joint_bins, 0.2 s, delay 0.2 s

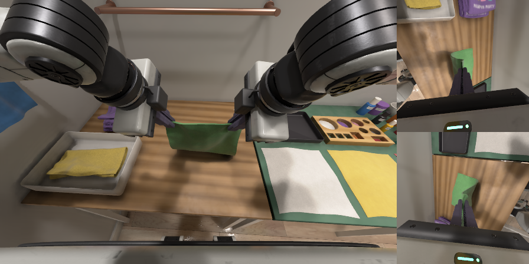R joints 103 39 -79 134 82 -92 7, 397 -95 1013, 47 11 -88, -88 5 -46, 6. L joints 101 39 -79 132 81 -90 -2, 407 81 1012, 45 -17 -88, 89 -5 46, 3. Torso joints 315. Base. Head 0 50. Camera 147 0 1280, 64 0 -77, 0 -100 0

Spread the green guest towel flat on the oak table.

122 128 126 132 130 130 133 15 122 130 126 133 131 130 133 1 128 128 128 128 128 128
